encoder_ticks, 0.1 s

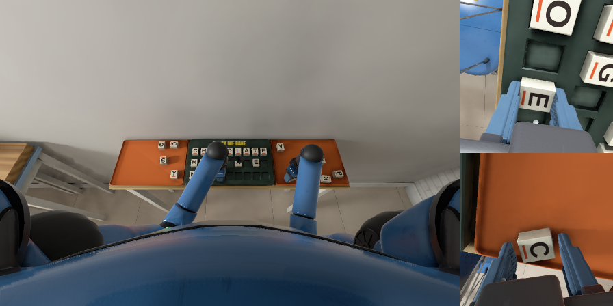R joints 14 -6 110 0 -104 -39, 389 -291 33, 0 0 -100, 42 -91 0, 50. L joints -29 1 104 0 -105 119, 396 44 39, 0 0 -100, 100 0 0, 37. Torso joints 755. Base. Head 0 62. Camera 94 0 821, 47 0 -88, 0 -100 0
2207,1984,3299,2051,861,1609,50,1724,2060,3230,2047,853,3397,37,755,0,0,2048,2047,2753

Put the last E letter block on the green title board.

2207,1983,3291,2051,870,1609,10,1724,2059,3222,2047,862,3397,50,754,0,0,2048,2047,2753
